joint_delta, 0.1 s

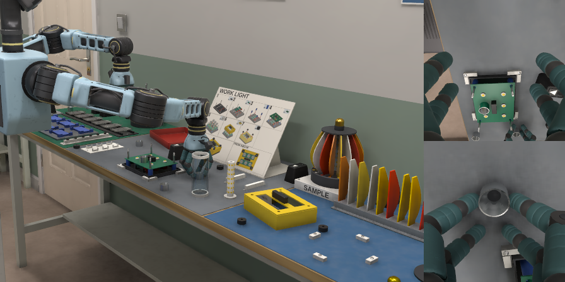R joints 74 52 -84 82 -99 81 39, 529 -307 18, 0 0 -100, -99 14 0, 25, tips 19 -21 132, 19 21 132, -19 15 131, -19 -18 131. L joints 108 24 -99 95 -74 87 67, 456 43 188, 0 0 -100, 100 -4 0, 80, tips 19 48 131, 19 -48 131, -19 -48 131, -19 48 131. Torso joints 654. Base. Camera -566 -1697 604, 62 74 -26, 77 -64 2

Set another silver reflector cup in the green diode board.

R500500500499500500500484t500510497i500488496m500492497r500511496 L500500500500500500500501t500500500i500500500m500500500r500500500 B500500500
